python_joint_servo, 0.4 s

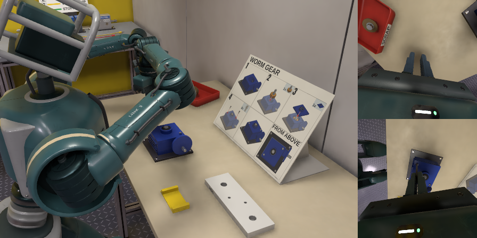R joints 110 -20 -88 67 -71 92 -29, 347 194 151, 1 0 -100, 89 46 1, 4. L joints 107 82 -92 110 -91 89 -27, 436 411 131, 29 0 -96, -78 -58 -24, 17. Torso joints 314. Base. Camera 29 -831 666, 33 82 -47, 92 -38 -2
right.servo_j([1.927, -0.349, -1.540, 1.173, -1.233, 1.614, -0.511])
right.gripper.move(0.004)
left.servo_j([1.869, 1.428, -1.600, 1.913, -1.581, 1.551, -0.466])
left.gripper.move(0.017)
torso.move(0.314)
base.move(0.000, 0.000, 0.000)

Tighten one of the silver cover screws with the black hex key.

right.servo_j([1.947, -0.351, -1.565, 1.174, -1.197, 1.590, -0.146])
right.gripper.move(0.000)
left.servo_j([1.869, 1.429, -1.600, 1.912, -1.581, 1.550, -0.467])
